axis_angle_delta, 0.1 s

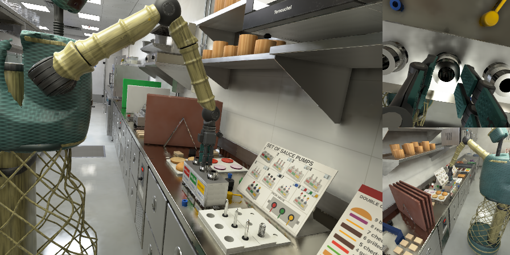R 745 -241 167, 1 0 -100, -3 -100 0, 38. Base. Camera 294 -1322 544, 31 93 -19, 95 -29 11

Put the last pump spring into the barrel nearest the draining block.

position: 0.3 -1.3 0.9
base: 0.0 0.0 0.0
